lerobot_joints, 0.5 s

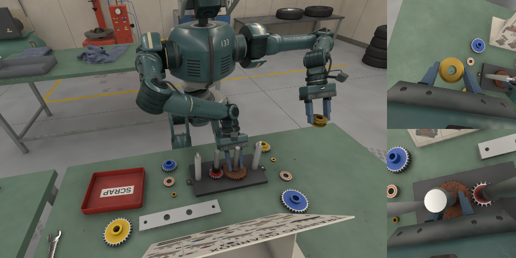R joints 90 3 -119 109 -131 76 119, 406 28 849, 52 0 -85, 1 -100 0, 34. L joints 99 91 -96 137 68 -70 -130, 395 335 1009, 53 -1 -85, 0 -100 1, 56. Torso joints 400. Base. Camera 873 -216 1443, -77 14 -62, 21 98 -3
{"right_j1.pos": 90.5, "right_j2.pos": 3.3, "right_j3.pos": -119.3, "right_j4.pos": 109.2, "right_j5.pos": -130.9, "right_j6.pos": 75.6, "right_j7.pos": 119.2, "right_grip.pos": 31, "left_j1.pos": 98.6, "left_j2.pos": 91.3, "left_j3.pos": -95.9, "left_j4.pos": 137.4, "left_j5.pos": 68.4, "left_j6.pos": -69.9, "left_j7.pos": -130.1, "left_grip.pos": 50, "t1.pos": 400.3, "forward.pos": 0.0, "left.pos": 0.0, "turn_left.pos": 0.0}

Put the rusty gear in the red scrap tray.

{"right_j1.pos": 92.0, "right_j2.pos": 4.0, "right_j3.pos": -117.7, "right_j4.pos": 110.8, "right_j5.pos": -129.3, "right_j6.pos": 76.6, "right_j7.pos": 118.6, "right_grip.pos": 0, "left_j1.pos": 98.7, "left_j2.pos": 91.5, "left_j3.pos": -95.8, "left_j4.pos": 137.7, "left_j5.pos": 68.5, "left_j6.pos": -70.0, "left_j7.pos": -130.1, "left_grip.pos": 42, "t1.pos": 400.5, "forward.pos": -0.1, "left.pos": -0.2, "turn_left.pos": 0.0}
